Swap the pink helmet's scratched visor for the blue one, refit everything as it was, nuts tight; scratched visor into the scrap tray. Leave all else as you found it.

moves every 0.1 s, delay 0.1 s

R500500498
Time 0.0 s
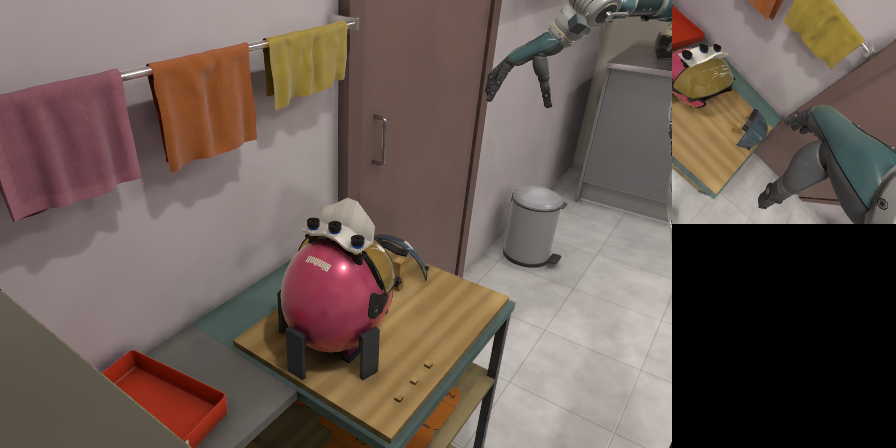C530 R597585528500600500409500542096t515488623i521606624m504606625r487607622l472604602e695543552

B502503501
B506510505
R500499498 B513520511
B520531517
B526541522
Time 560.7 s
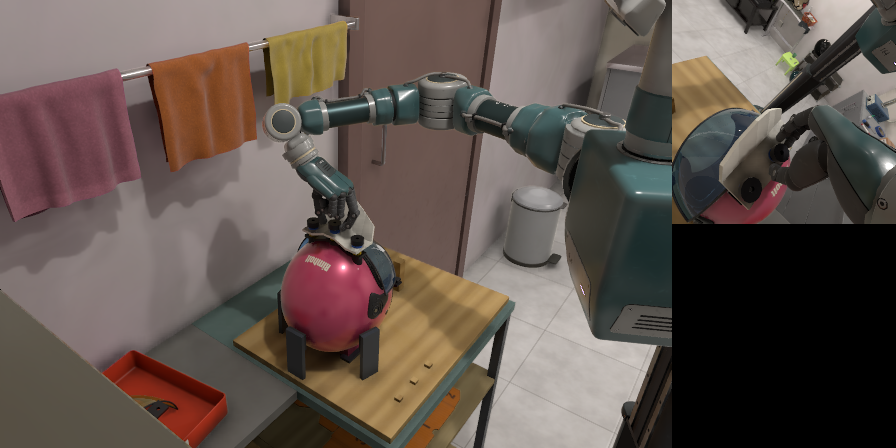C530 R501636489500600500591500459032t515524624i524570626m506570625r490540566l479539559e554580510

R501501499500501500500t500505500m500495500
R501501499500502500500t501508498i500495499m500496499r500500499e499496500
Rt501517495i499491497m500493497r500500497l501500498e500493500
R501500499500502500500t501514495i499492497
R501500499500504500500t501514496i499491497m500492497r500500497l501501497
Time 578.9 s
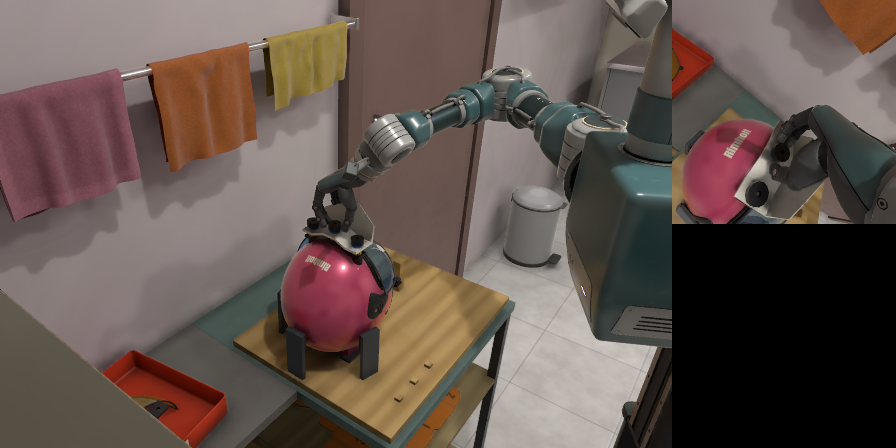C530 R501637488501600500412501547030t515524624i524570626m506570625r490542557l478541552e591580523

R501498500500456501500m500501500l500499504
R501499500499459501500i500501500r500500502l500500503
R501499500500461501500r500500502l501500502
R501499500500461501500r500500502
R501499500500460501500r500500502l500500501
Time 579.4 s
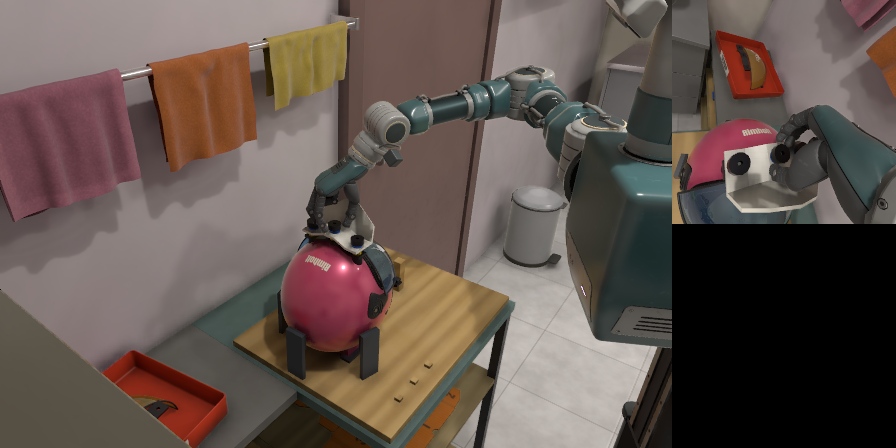C530 R501637488501600501404501471032t515524624i524570626m506571625r490541563l478540558e600580523

R501499500500457500500r500500502l500500501
R500499499500454500500
R500499499500450500500
R500499499501446500500
R501499498501443500500
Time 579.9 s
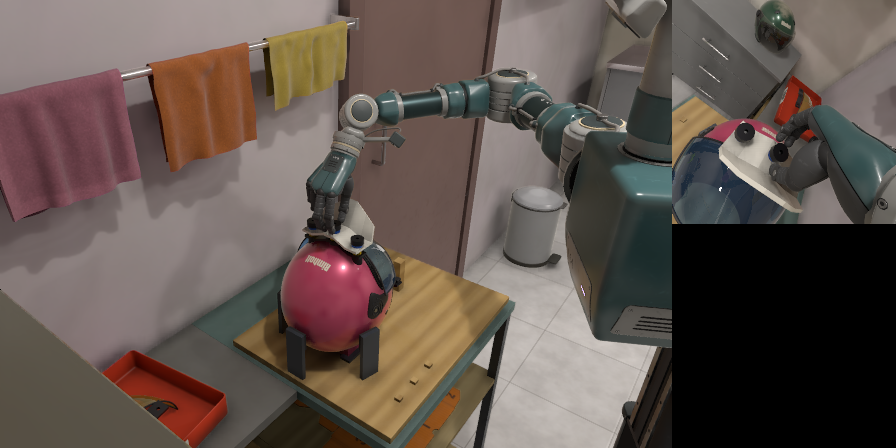C530 R501637489501600500452500412032t515524624i524571626m506571625r490541566l478540559e589582523

R500499498501442500500
R500500499501442500500
R500500499501442500500
R501500499501442500500
R501499499502442499500
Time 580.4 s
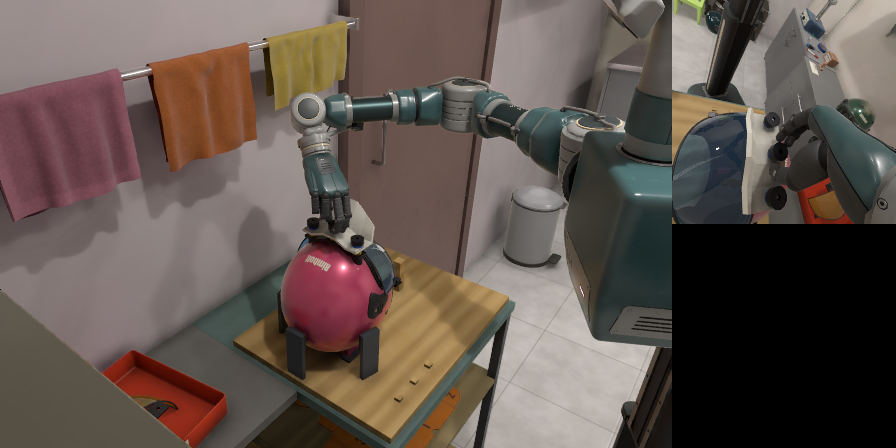C530 R501637489499600500549500413032t515524624i524571626m506571625r490541566l478540559e565585516

R501499499502452499500
R500499499502473499500
R501499500
hold
hold
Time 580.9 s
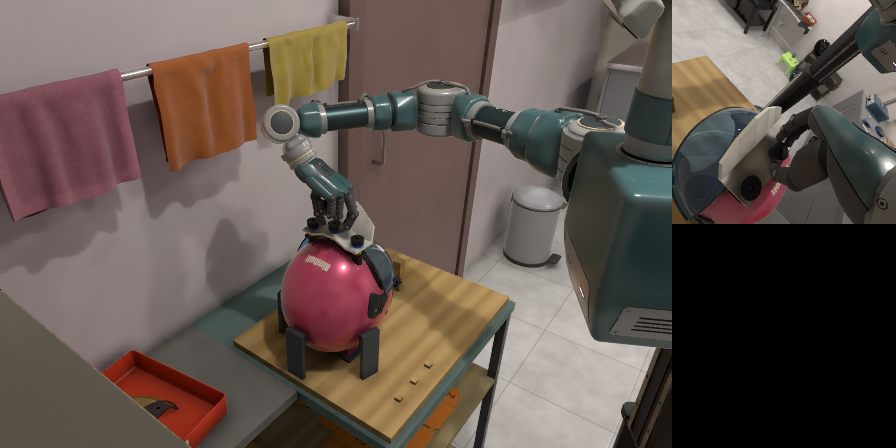C530 R500637488501600500591499459032t515524624i524571626m506571625r490541566l478540559e554584509

hold
hold
hold
R501500498t500504500i500494500m500495500e501494500
R501501498500501501500
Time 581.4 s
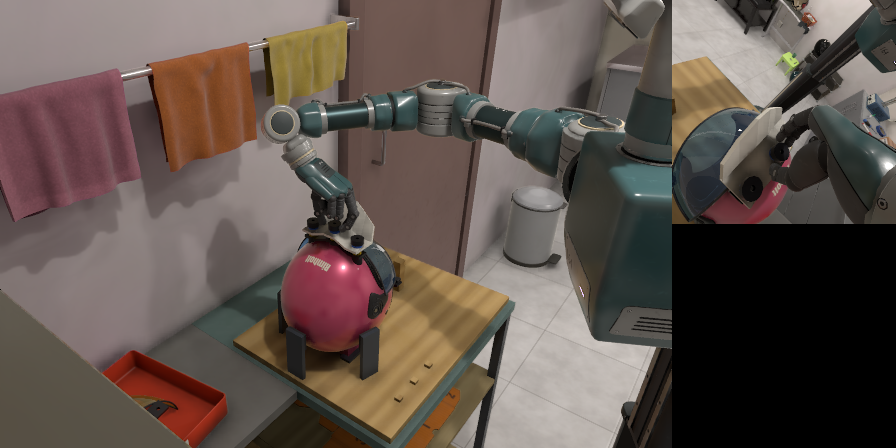C530 R500637489501600500591500459032t515524624i524571626m506571625r490541566l478540559e554584509

R501501499500502501500t500504500m500495500
Rt500503499i499497499m500498499e499494500
R500500499500502500500t501512497i499493498m500494498r500500498l501500499
R500499499500506500500t502521493i498489496m499490496r500500497l501500497e500492501
R501500499500524500500t503523491i498486495m499487494
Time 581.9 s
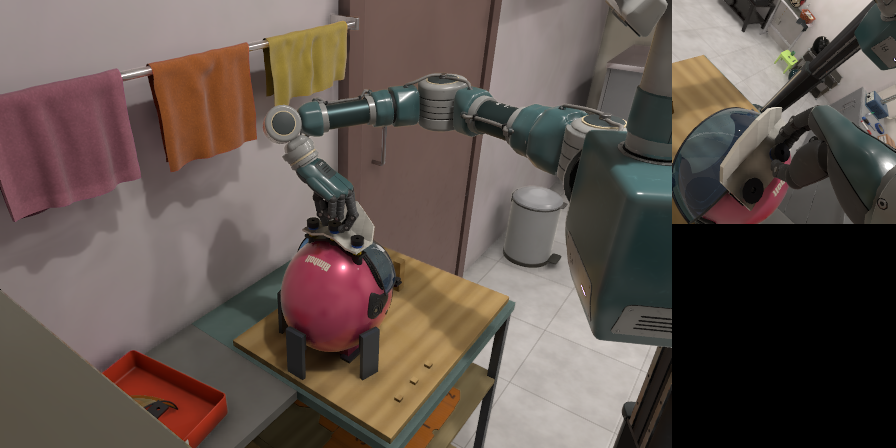C530 R501637489500600500590500457022t515530623i524566626m506567625r490541565l479540559e554580510

R502499500500544501500t502521492i498487496m500488495r500500497l500500498
R503499500500555501500t502521492i498486496m500487495r500500497l500500498
R503499500499558500500t502521493l500501498e541500520
R502499498499559500500t502519493i498487496m500488496r500500497l501501498
R501499498499559501500t502517495i499489497m500490497l500501498
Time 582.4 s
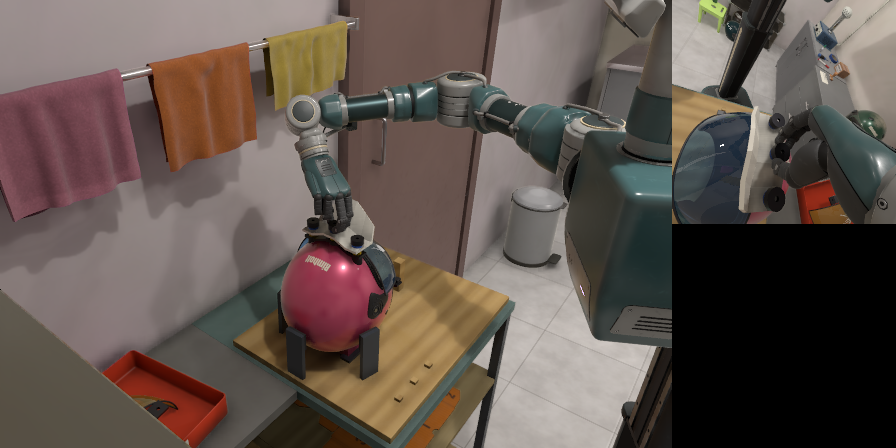C530 R501637489500600501541500409019t515532623i524564625m506566624r490541561l479540555e567581516

R501500498500558501500t502514496i499491498m500492498r500501497l500501498
R502500498499558501500t501511497i498492498m500493498l500500498
R501500498499555501500t501509497i498494498m500495498l500501498
R501500498499551501500t500507498i499495498m500496498r499501499
R501500498500546500500t500505499i499496499m500496499r499501499
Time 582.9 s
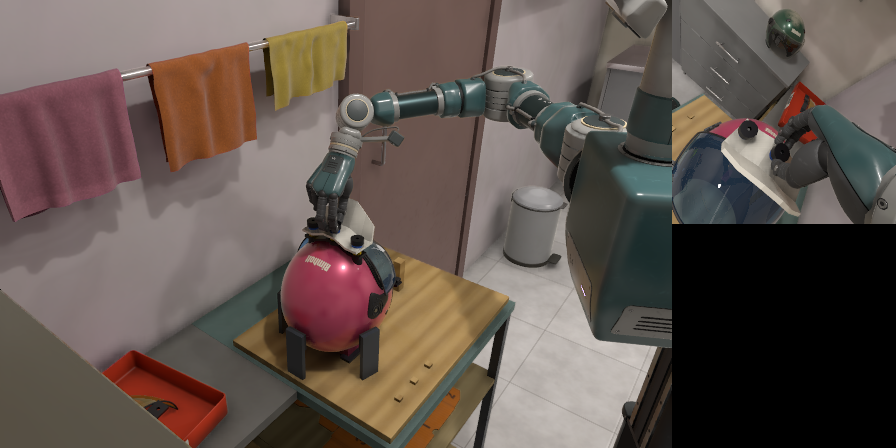C530 R501637488501600500444501417020t515531624i524564625m506566625r490541557l478541551e591580523

R501500498500543500500t500508498i499495499
R501500498500541500500t501514496i498492498m500493498r500501499
R501500497500540501500
R500500497500541500500m500492498
R500500497499542500500t502512497i499492498m500493498
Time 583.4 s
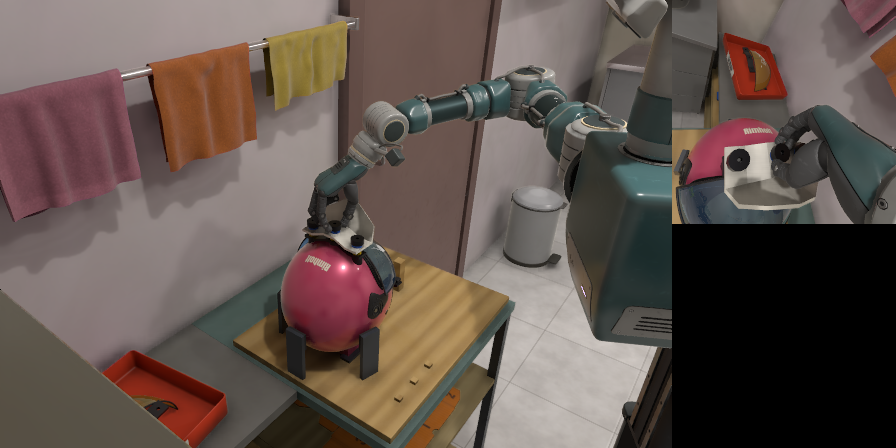C530 R501637488501600501402501479020t515530624i524564625m506566625r490543556l478542551e601580523

R500500497499544500500t502511497
R500500497500546500500t502510497i499494498
R499500497500550500500t502509498m500494498
R499500498500554500500t502508498i499495498m500495498
R500500498500557500500i499495499
